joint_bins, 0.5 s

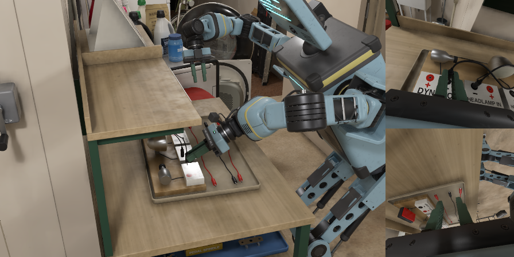R joints 149 75 -107 106 125 -83 -59, 453 -333 149, -2 49 -87, -100 0 2, 28. L joints 144 34 -125 124 29 -70 -68, 591 152 87, 86 -1 -51, 0 -100 0, 10. Torso joints 349. Base. Camera 803 1339 814, -16 -87 -46, -98 20 -2

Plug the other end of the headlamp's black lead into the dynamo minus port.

128 128 128 128 128 128 128 64 122 126 126 125 121 128 131 1 128 128 128 128
